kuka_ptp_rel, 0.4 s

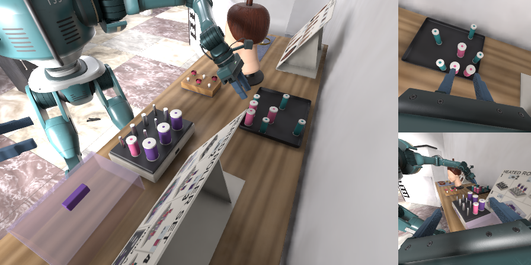R joints 23 26 -5 103 -67 85 -69, 424 -114 216, -6 99 -9, 98 8 21, 110. L joints 91 84 -101 109 -130 64 71, 489 494 125, 53 35 -78, 55 -83 0, 42. Torso joints 268. Base. Camera 897 31 550, -57 38 -73, 55 83 0

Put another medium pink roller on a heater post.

L: PTP_REL {A1 -2.57, A2 0.71, A3 -0.83, A4 -5.18, A5 0.03, A6 -5.83, A7 -2.36}
